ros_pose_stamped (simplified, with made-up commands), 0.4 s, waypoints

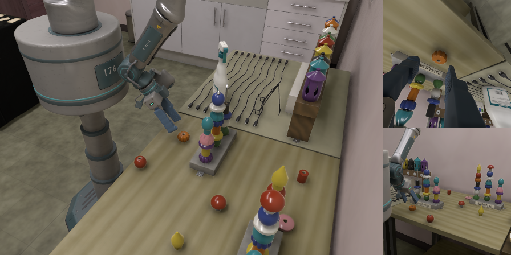R 379 60 76, 54 21 -82, -36 93 0, 58. Base. Camera 829 -688 731, -36 69 -62, 89 46 0
pose: {position: {x: 0.3790, y: 0.0597, z: 0.0761}, orientation: {x: -0.175, y: 0.937, z: 0.057, w: 0.296}}
gripper: {position: 0.0578}
base: {forward: 0.0000, left: 0.0000, turn_left: 0.000}

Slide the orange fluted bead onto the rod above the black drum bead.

pose: {position: {x: 0.4133, y: 0.0680, z: 0.0220}, orientation: {x: -0.175, y: 0.937, z: 0.057, w: 0.295}}
gripper: {position: 0.0569}
